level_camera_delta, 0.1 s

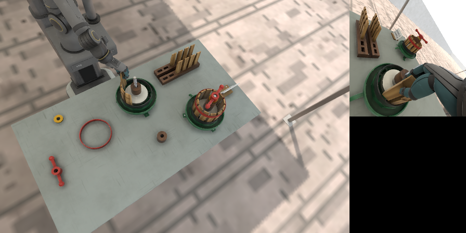R -144 816 542, 3 100 1, 93 -2 -38, 7, tips 12 30 104, 20 50 105, 5 49 105. Base. Camera 1775, 12 92 38, 99 -13 0

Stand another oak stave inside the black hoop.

R500528499500499499493t500514495i499493498m500492496 B500500500
